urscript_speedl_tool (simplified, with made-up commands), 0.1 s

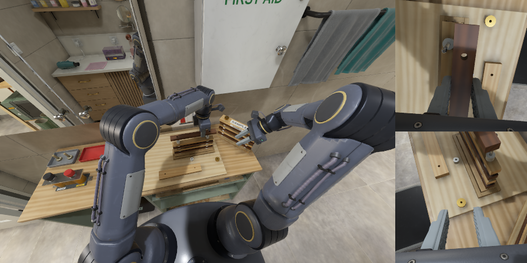R 203 525 391, -64 77 4, 5 0 100, 32. L 23 524 438, 0 100 0, 21 0 -98, 25. Base. Camera 742, 0 76 65, 100 0 0

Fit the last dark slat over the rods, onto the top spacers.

right: speedl(in_tool([0.000, 0.000, 0.000, 0.00, 0.00, 0.00]), a=5)
right: rq_move(180)
left: speedl(in_tool([0.000, -0.057, 0.000, 0.00, 0.00, 0.00]), a=5)
left: rq_move(216)
set_base([0.000, 0.000, 0.00])
